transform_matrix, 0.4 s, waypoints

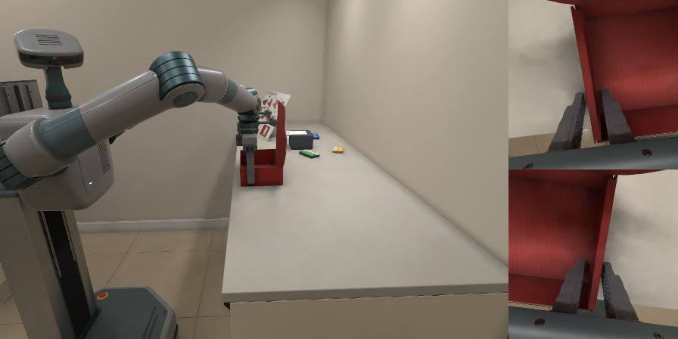R 627 61 891, 1 -1 -100, 1 -100 1, 26. L 624 285 890, 2 1 -100, 2 -100 -1, 26. Base. Camera 623 -914 1274, 2 94 -34, 100 -2 -2
right matrix: 1.000 0.012 0.015 0.627 0.012 -1.000 -0.007 0.061 0.015 0.007 -1.000 0.891; gripper: 0.026
left matrix: 1.000 0.016 0.017 0.624 0.016 -1.000 0.005 0.285 0.017 -0.005 -1.000 0.890; gripper: 0.026
base: 0.000 0.000 0.000

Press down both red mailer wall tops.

right matrix: 1.000 0.019 0.017 0.629 0.019 -1.000 -0.004 0.062 0.017 0.005 -1.000 0.955; gripper: 0.022
left matrix: 1.000 0.015 0.018 0.627 0.015 -1.000 0.003 0.284 0.018 -0.003 -1.000 0.954; gripper: 0.022
